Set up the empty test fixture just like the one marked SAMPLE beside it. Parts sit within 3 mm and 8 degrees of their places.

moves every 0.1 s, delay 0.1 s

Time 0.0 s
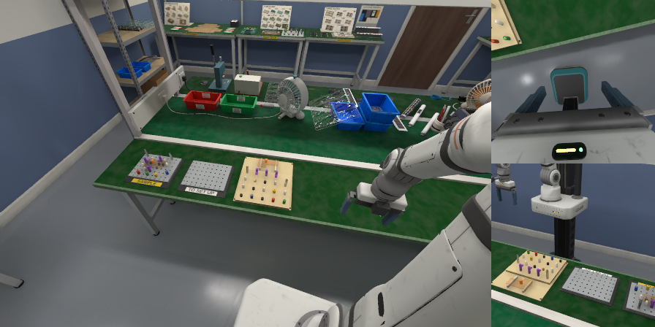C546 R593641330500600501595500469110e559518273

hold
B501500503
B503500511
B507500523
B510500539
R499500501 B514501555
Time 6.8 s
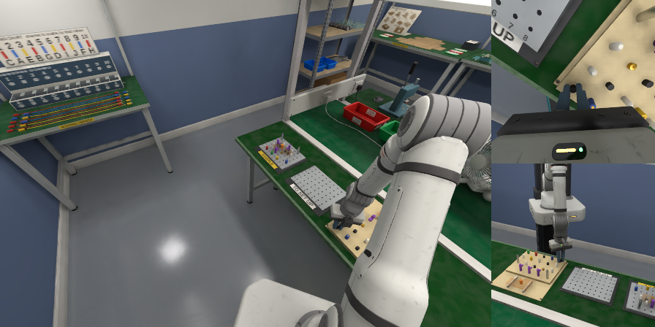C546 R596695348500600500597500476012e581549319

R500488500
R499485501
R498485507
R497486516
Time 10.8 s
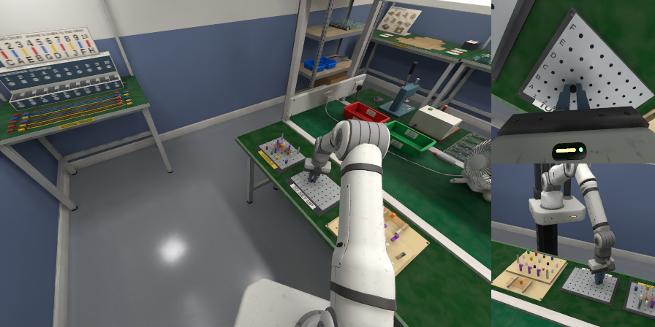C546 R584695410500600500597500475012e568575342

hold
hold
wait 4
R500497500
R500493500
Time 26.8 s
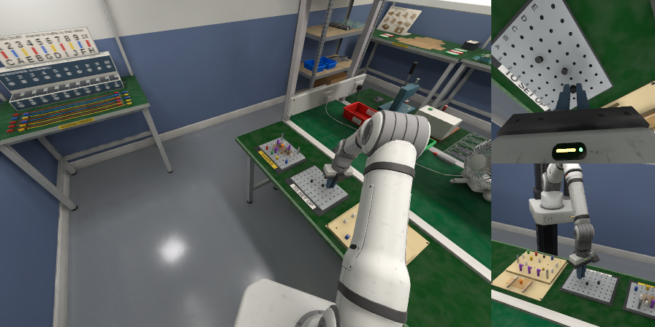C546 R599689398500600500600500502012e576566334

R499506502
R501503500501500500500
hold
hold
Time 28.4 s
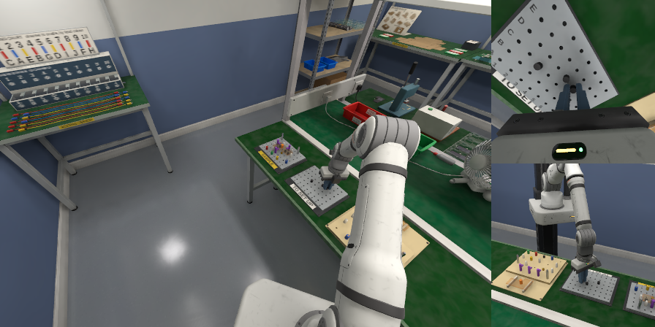C546 R599694398500600500600500502012e577570337

hold
hold
R500500500500500500510
R500500500500500500505
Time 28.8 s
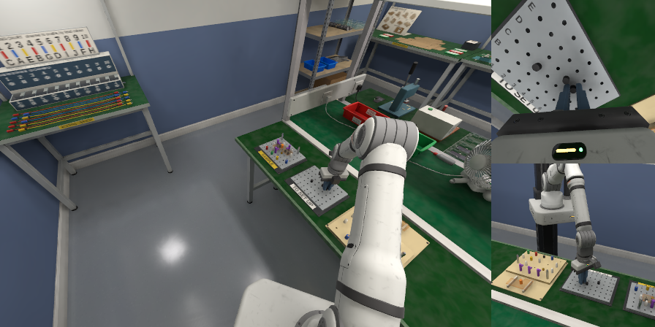C546 R599695398500600500600500502013e577570337

hold
hold
hold
hold
R500497500
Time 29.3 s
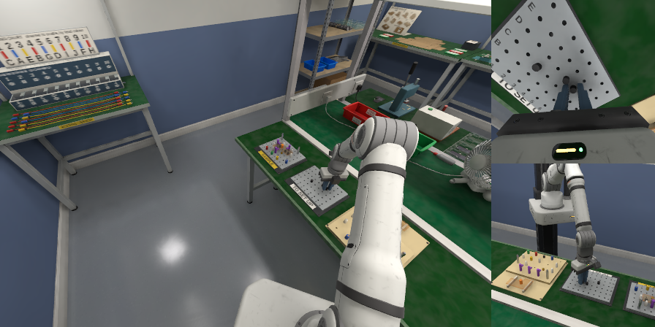C546 R599695398500600500600500502017e577570337

R500494500
R500488499
R500485498
R501483492500502500500
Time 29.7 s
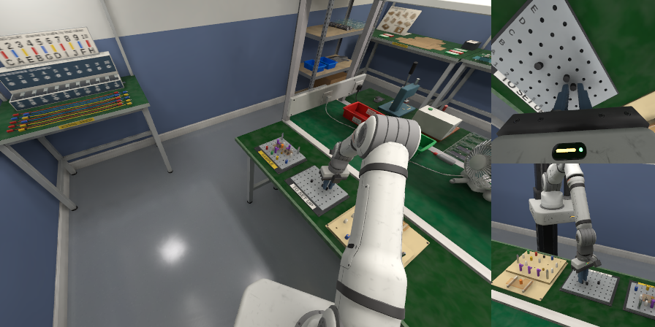C546 R599691398500600500600500502017e576567335

R503485484500504500500
R505488471500506500500
R505493460500508500505
R506497452500510500500
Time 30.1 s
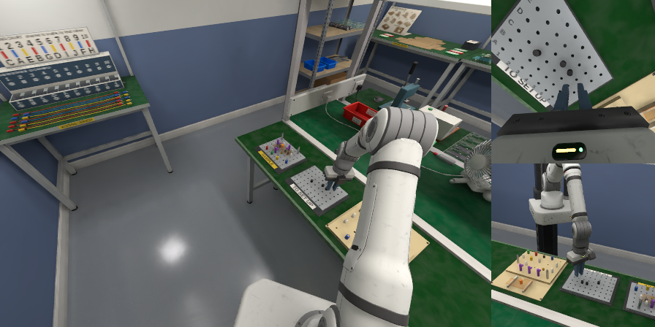C546 R601686388500600501600500494019e577559329

R507499448499511500500
R507499447499511500500
R507500447500511500500
R507500447500511500500
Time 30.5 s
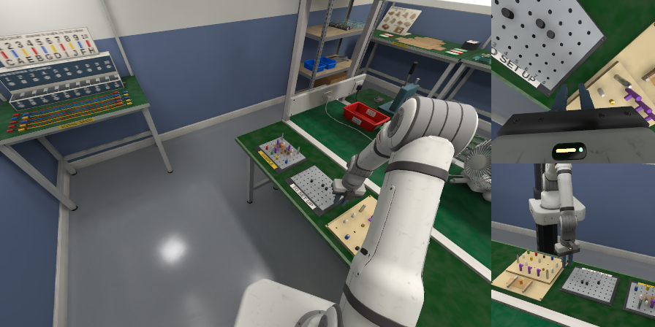C546 R604686367500600501598500479022e581550321

R507500447499511500500
R507500448499511500500
R507500448500511500500
R507502448500511500500
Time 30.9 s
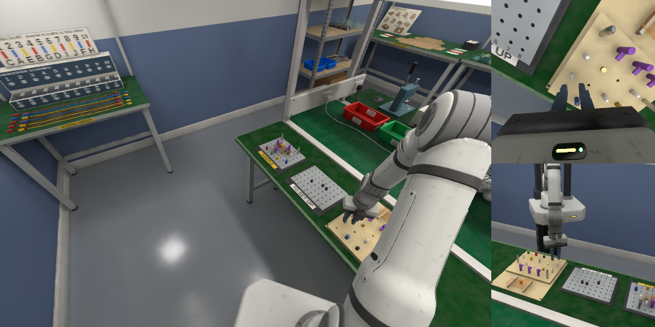C546 R606686346500600500593500464022e585544312

R507504451500510500500
R505508460499508500500
R504509470499506500500
R502510482499504500500
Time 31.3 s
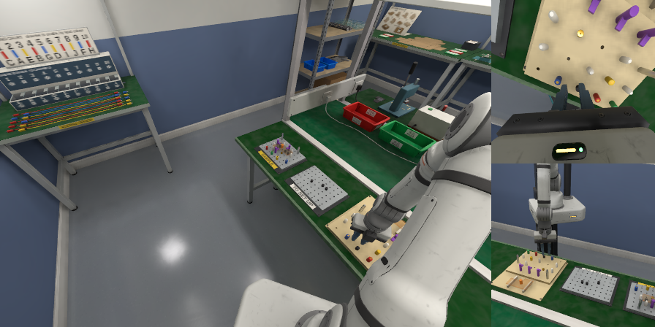C546 R609689329500600500588500453022e590542306

R501508492
R500506498
R500503500
hold
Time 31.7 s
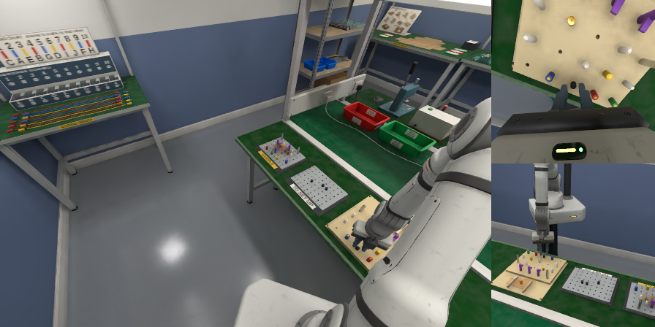C546 R609691327500600500587500452022e592544307

R500500500
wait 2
R501502500
R501504500
R501507500
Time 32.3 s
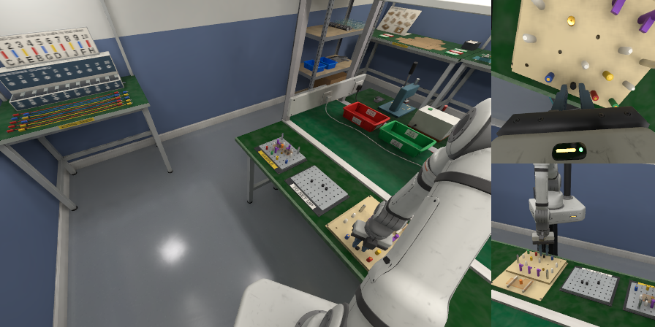C546 R609692327500600500588500452022e592544307

R500507500
R500506499
R500504500
R500502500
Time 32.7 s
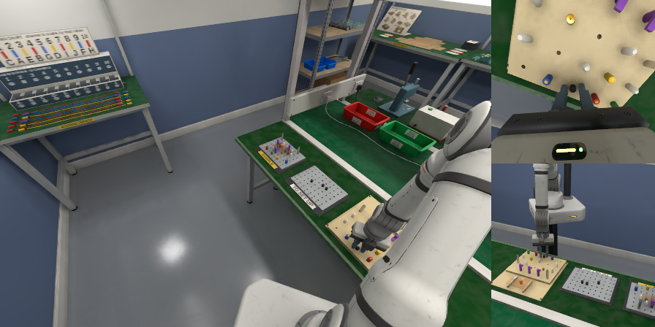C546 R609695327500600500588500452022e594546309

hold
hold
R500500500500500500478
hold
hold
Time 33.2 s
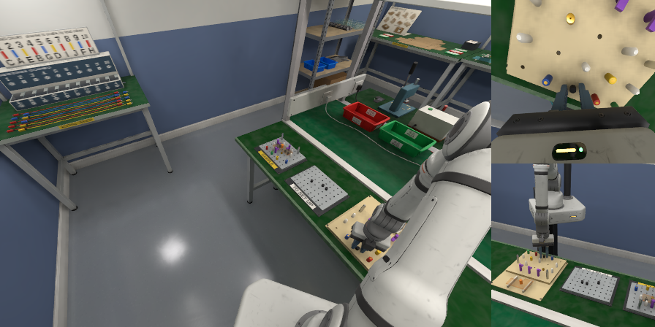C546 R609695327500600500588500452015e594547309

hold
hold
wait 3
R500497500
R500493500
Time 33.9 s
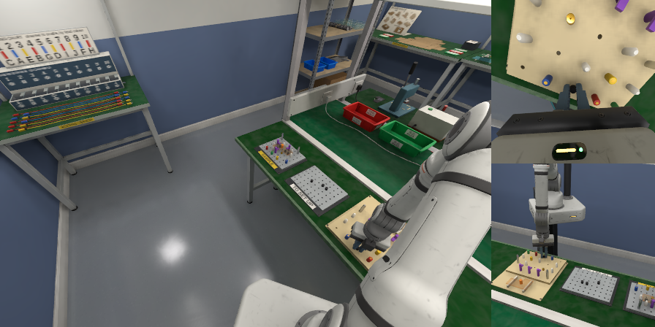C546 R609695327500600500588500452012e594546309

R500488500
R499485501
R498483507
R496484516
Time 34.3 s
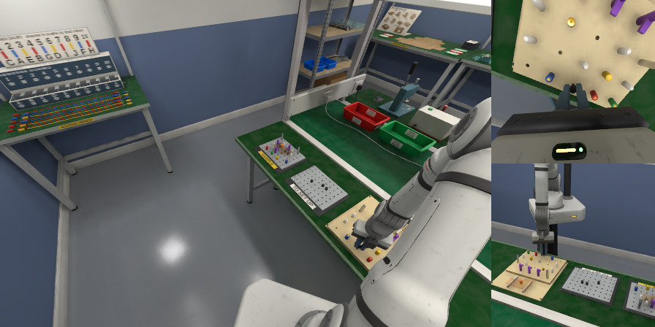C546 R609689328500600500588500452012e590542306

R494487530
R491492541
R489496549
R488499552
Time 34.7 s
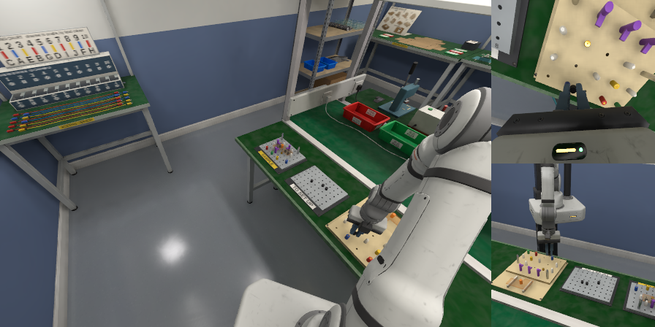C546 R606685343500600499588500452012e584542311

R488499554
R488500554
R488500554
R488500554
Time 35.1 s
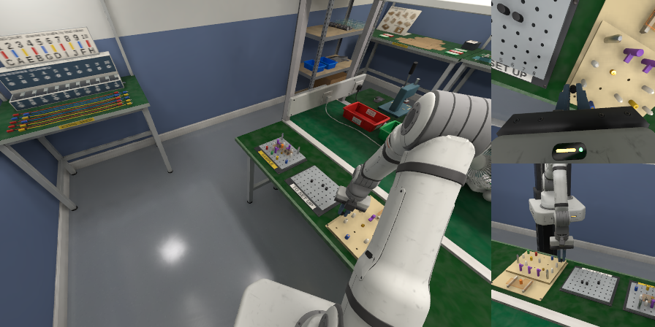C546 R601685365500600499588500452012e579548320

R488500554
R488500554
R488500553
R488499553
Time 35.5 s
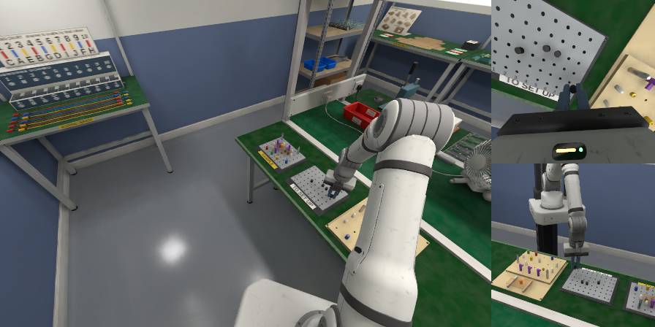C546 R596685386500600499588500452012e575557329

R488499553
R489500552
R490503546
R492505537
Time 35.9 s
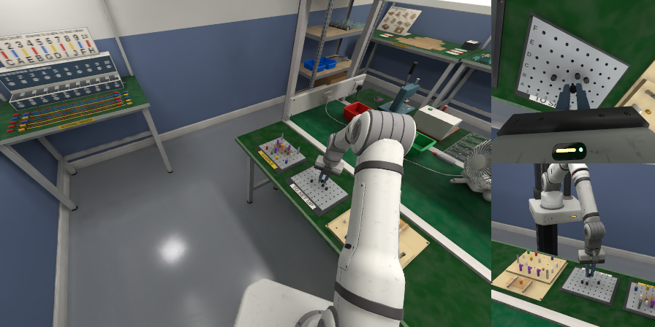C546 R591685407500600499588500452012e571568338

R495508524
R497509513
R499510505
R500508501
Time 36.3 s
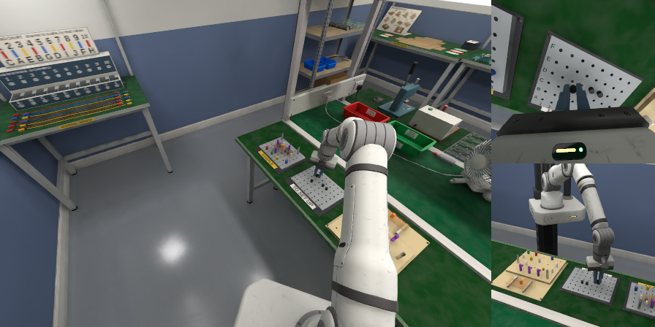C546 R590689414500600500588500452012e570576341

R500506500
R500503499
hold
hold
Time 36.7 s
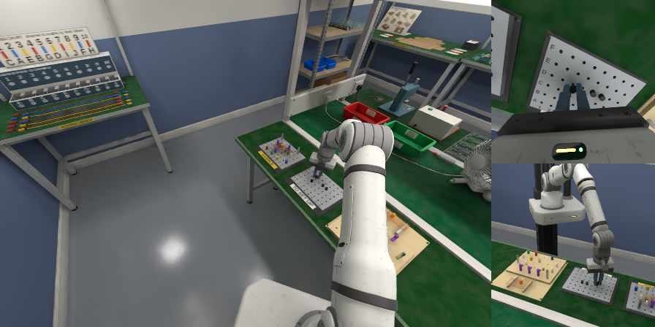C546 R590691414500600500588500452012e571577342

hold
R500501500
R499502500
R499503500
R499504500
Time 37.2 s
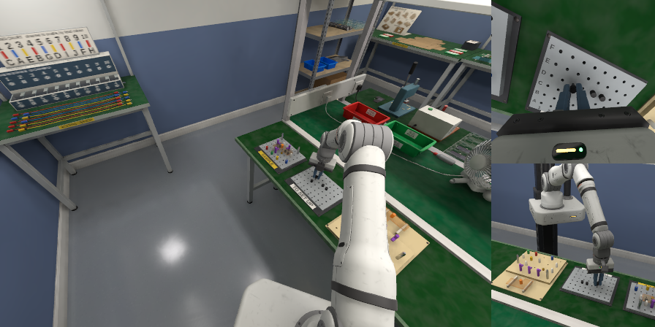C546 R590691414500600500588500452012e571577342

R500506500
R500506500
R500506500
R500505500
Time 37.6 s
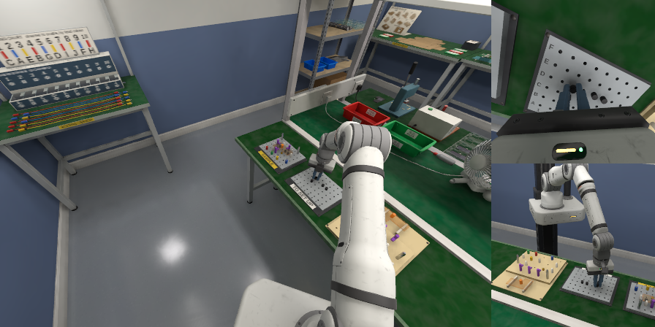C546 R590694414500600500588500452012e571579343

R500504499
R500502499
hold
hold
R500501500500500500510
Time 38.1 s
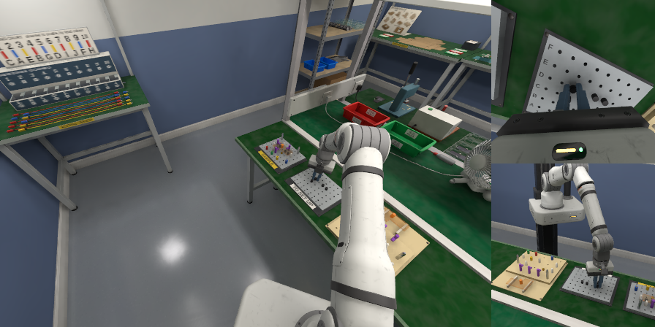C546 R590695414500600500588500452012e571579343

R500501500500500500505
hold
hold
hold
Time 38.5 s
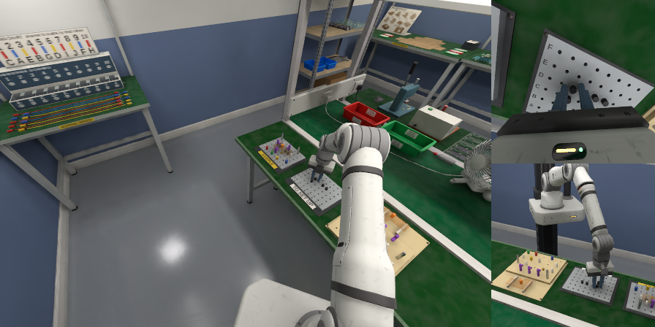C546 R590695414500600500588500452017e571579343

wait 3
R500497500
R500493499
R500487499
R501483498
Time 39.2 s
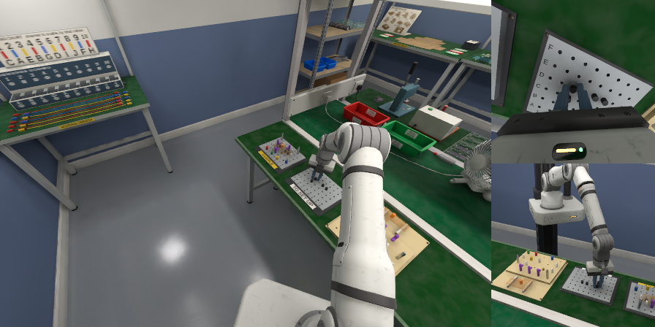C546 R590694414500600500588500452017e571578342

R504479494
R508478486
R514479474
R519482464500500500504
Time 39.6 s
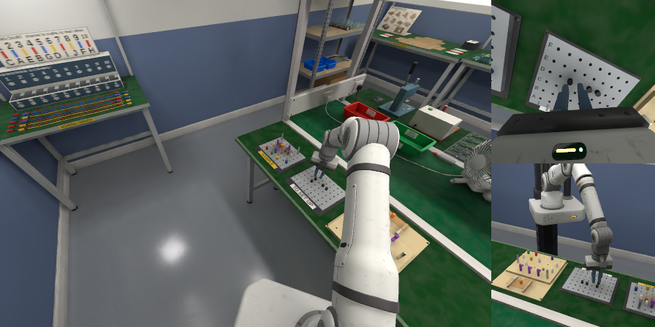C546 R592685410500600500588500452017e572569338

R523488457
R524492455
R525497454
R525498454
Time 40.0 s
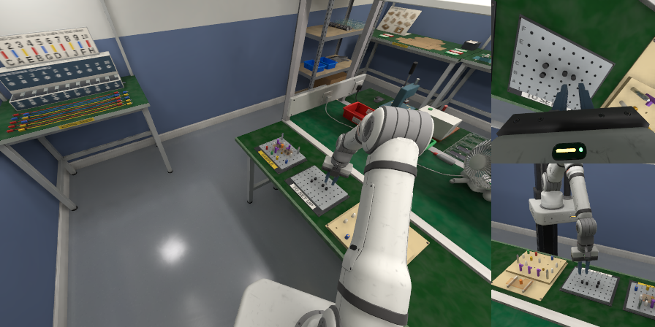C546 R601681393500600501588501452021e577558329

R525500453
R525500453
R525503453
R525505454
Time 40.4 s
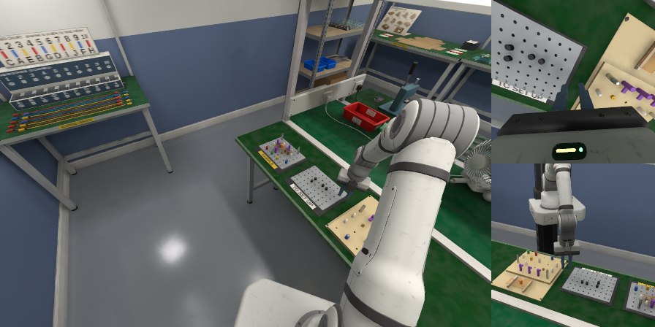C546 R610681376500600501588501452021e582552322

R525510455
R524513457
R519516464
R514515473
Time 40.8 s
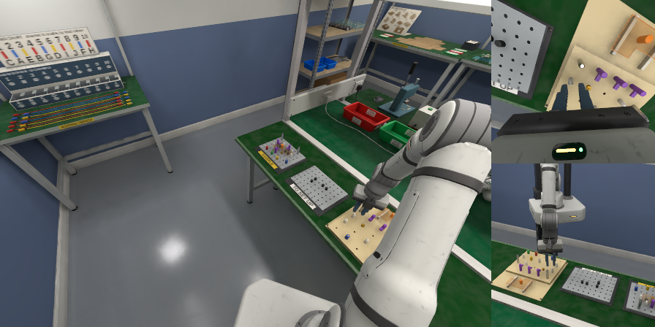C546 R621686356500600500588500452021e592550314

R508514484
R504511492
R501507498
R500504500
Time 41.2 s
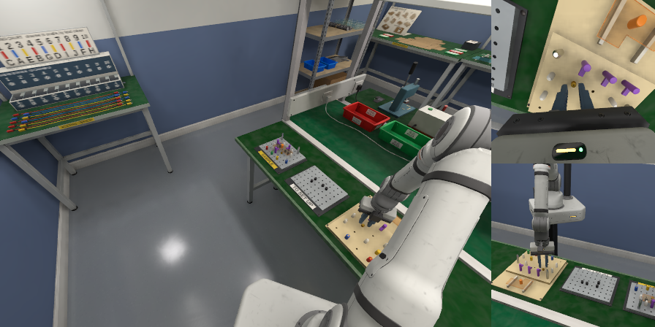C546 R624691350500600500588500452021e595552314

hold
hold
hold
R500502500
R500504500
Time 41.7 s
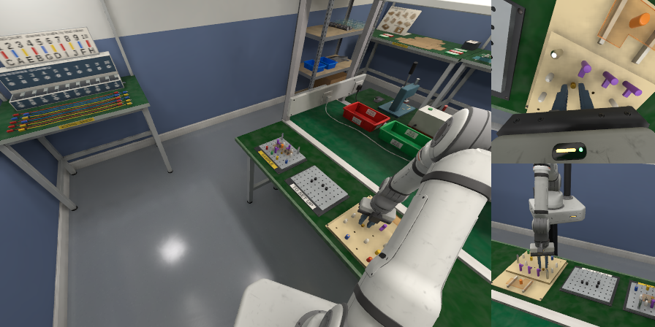C546 R624692351500600500588500452021e595553314

R500506500
R500507500
R500506500
R501504500
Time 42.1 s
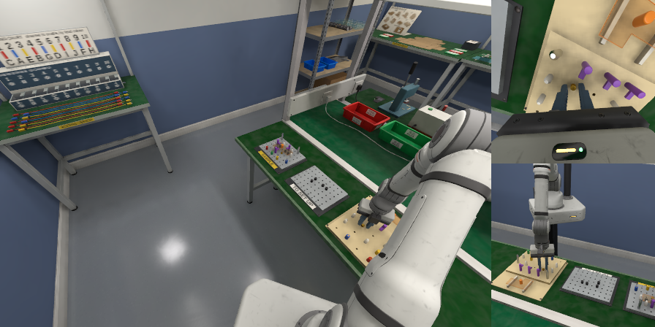C546 R624694351500600500588500452021e596554315

hold
hold
R499500500500500500479
hold
